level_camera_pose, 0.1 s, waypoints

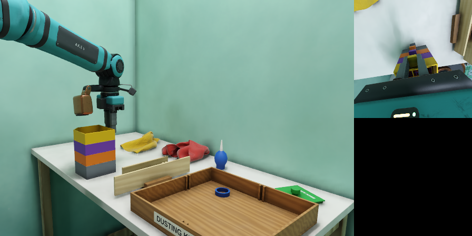R -235 223 1022, 0 100 0, 69 0 -72, 21. Camera 367, 0 17 99, 100 -2 0
R441556505500600500569500428021

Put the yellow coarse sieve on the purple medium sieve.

R441556505500600499568500427046
